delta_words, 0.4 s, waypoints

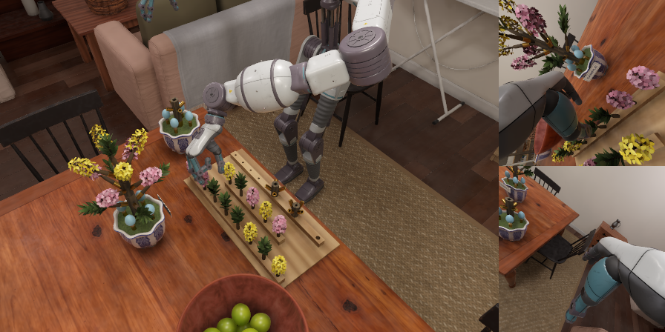R -385 752 1528, 0 100 0, -75 0 -66, 119, tips 21 -14 152, 30 130 154, 6 130 155. L -136 920 758, 30 87 -39, 80 0 60, 35, tips 21 -20 153, 21 -96 155, 9 -54 92. Base. Camera 1866, -1 76 65, 100 1 0

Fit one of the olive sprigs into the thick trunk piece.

R right 0 L left 1 down 58 away 1 tipaway 0 open 1t500500500i500500500m500500500 B500500500
